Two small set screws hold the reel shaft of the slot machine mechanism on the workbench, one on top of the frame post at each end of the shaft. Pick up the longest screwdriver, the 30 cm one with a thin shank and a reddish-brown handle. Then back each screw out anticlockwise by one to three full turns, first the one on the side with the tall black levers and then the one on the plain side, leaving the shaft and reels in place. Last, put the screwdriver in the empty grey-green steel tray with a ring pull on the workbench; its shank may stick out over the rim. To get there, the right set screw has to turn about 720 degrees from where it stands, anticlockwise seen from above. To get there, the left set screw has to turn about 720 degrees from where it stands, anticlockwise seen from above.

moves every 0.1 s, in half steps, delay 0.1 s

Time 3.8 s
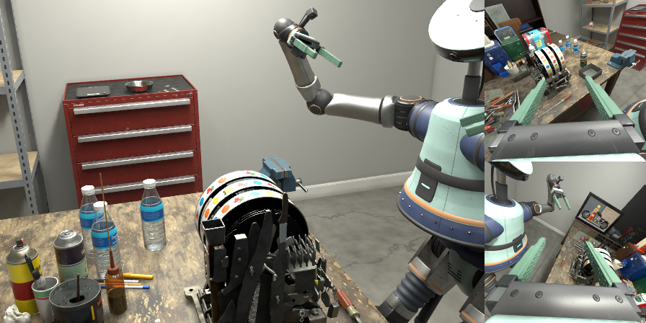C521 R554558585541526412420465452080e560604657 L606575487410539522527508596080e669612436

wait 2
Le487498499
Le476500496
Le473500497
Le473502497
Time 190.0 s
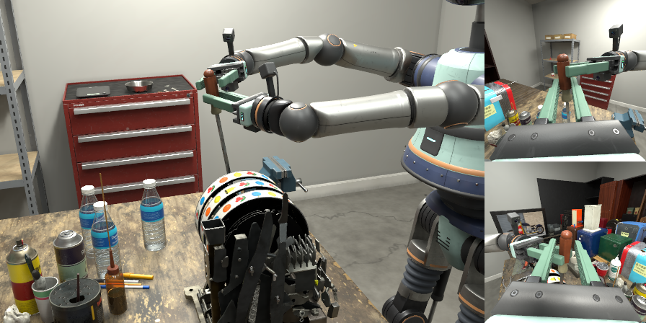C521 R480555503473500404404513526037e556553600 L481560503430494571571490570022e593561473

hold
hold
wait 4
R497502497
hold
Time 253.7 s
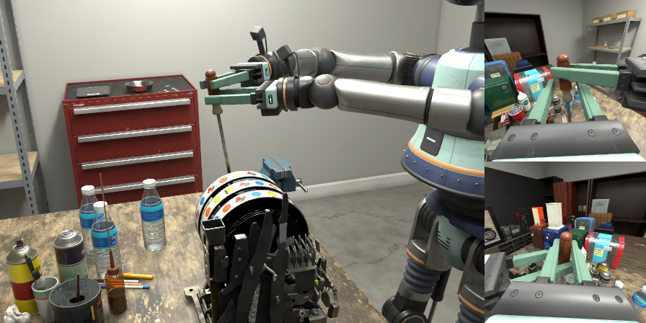C521 R479555503430505428429510570022e551563609 L480561502404508526526497597047e603561459

R500504497499482499500 L546496486
R499490499499486499500 L567494478
R499480499501496499500 L581496472
R499482507513502501500 L585498462
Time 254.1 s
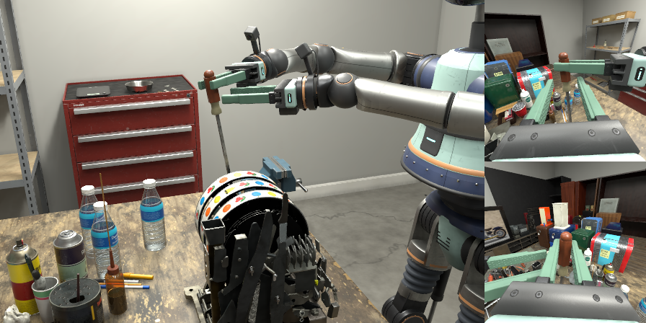C521 R478555502437505423423511563022e552561610 L491560499404508525525497597048e610563452

R503502520524508501500 L584500455
R501516534537512499500e520428508 L581502450
R501526540545514499500e526426502 L575504450
R506528547550514500500 L578504447
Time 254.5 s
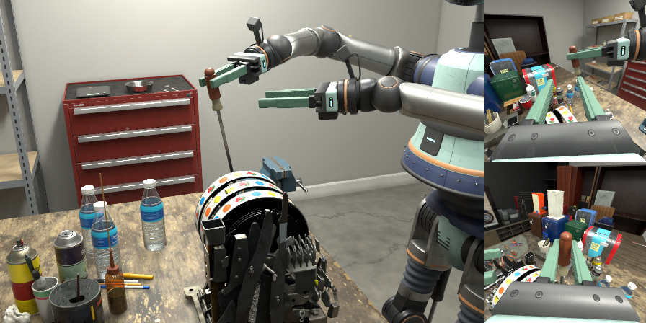C521 R478555507432521430428498569022e555549611 L509560489404508525525497597048e627565441

R513536545550508500500 L576506448
R520546543548494501500 L574504448
R528558543545480502500 L575506447e595490490
R534560540540472502500 L574504451e592496496
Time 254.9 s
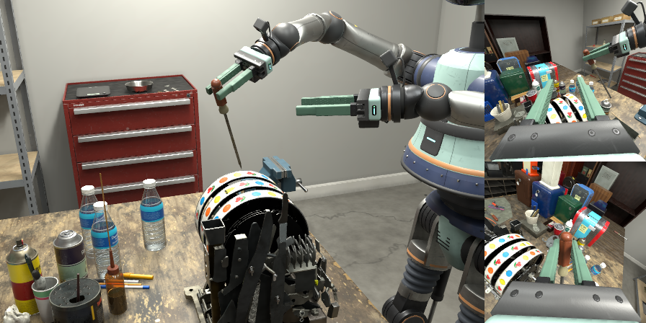C521 R481565517431544442428472564022e558540613 L526561477404508526525497597048e646565435

R535558539538470503500 L568502454e582516500
R535560539538470503500 L554504463e562520504
R535562539540470502500 L536504476
R537566543541468503500 L518502487
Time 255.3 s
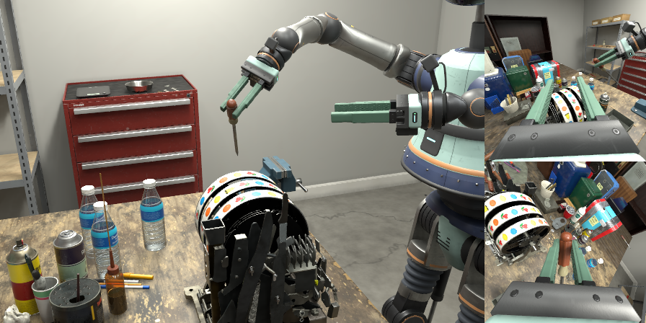C521 R489578526443560443418456536022e557541622 L540562468404507526526496597048e664567435

R537566543541468503500
R537566543542468502500 L500500500
R535564544542468502500
R537564546541468503500
